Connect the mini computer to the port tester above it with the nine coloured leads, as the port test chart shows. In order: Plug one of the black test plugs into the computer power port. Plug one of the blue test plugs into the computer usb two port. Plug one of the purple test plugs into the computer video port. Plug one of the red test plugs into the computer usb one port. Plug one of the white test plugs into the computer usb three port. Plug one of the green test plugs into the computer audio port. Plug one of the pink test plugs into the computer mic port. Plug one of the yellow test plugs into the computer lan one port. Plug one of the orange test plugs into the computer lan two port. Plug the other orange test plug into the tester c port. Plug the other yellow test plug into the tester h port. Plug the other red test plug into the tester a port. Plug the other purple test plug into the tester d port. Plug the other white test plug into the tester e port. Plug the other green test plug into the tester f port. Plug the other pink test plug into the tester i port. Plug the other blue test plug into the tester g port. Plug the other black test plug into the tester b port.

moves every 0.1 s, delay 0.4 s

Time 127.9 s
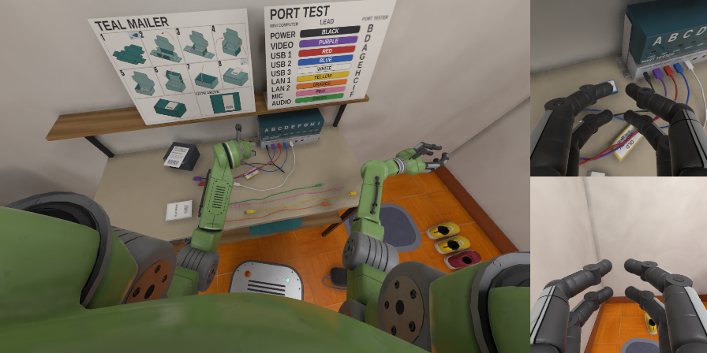C559 R654626352596496527527508404013t518485647i518514647m482515646r482485647e564616265 L481642376512567573599499485013t518515646i518486647m482486647r482514647e456629261

R449514504498501506500
R449514500497501506500
R450514497497501506500
R450515494497501506500
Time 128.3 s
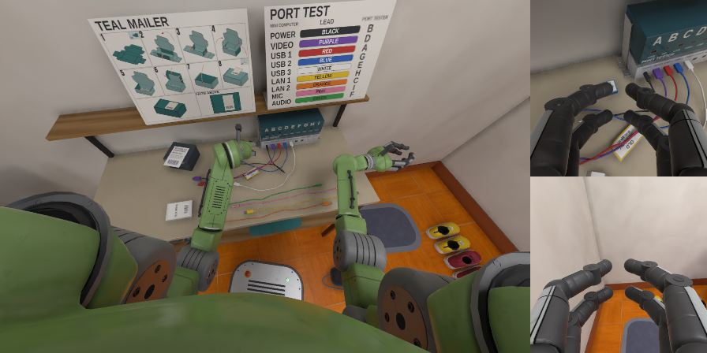C559 R632633357597504524524509403013t518485647i518514647m482515646r482485647e558616267 L481642376512567573599499485013t518515646i518486647m482486647r482514647e456629261

R450515493497500506500
R450515491497500506500
R451515490496500506500
R451515490496500506500
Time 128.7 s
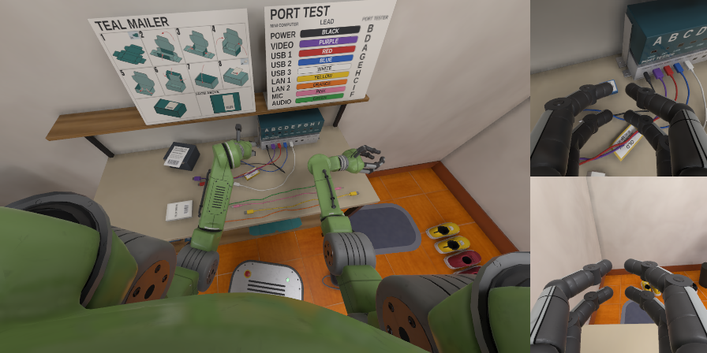C559 R609640357596514523522507403013t518485647i518514647m482515646r482485647e552616267 L481642376512567573599499485013t518515646i518486647m482486647r482514647e457629261

R451514491497501506500
R454514491497501506500
R459512492496500506500
R468509494497500505500
